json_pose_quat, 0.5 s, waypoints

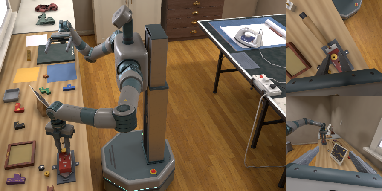R 489 -197 1082, 23 95 -23, 96 -26 -11, 128. L 459 495 870, 0 0 -100, -92 38 0, 35. Base. Camera 281 1664 2016, -15 -80 -58, -98 18 1
{"right": {"position": [0.489, -0.197, 1.082], "rotation": [0.413, -0.642, -0.448, -0.465], "gripper": 0.128}, "left": {"position": [0.459, 0.495, 0.870], "rotation": [0.000, -0.556, 0.831, 0.001], "gripper": 0.035}, "base": [0.000, 0.000, 0.000]}

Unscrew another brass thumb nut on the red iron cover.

{"left": {"position": [0.460, 0.495, 0.870], "rotation": [-0.001, -0.117, 0.993, 0.000], "gripper": 0.015}}
